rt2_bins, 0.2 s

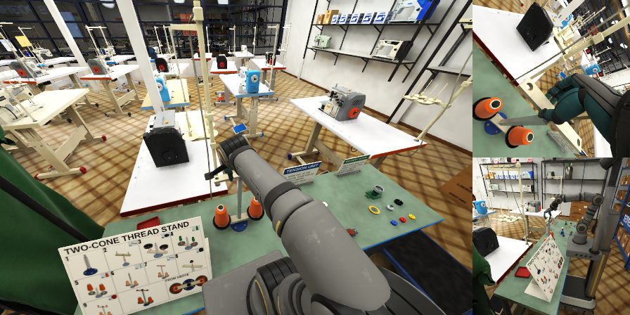R 395 10 365, -1 -13 -99, 100 -5 0, 20, tips 13 20 104, 19 52 105, 3 52 105. Base. Camera 18 128 775, 72 -27 -64, -36 -93 0

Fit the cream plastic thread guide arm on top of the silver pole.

0 128 128 124 128 128 128 241 128 128 128 128 128 128 128 128 128 128 128 128
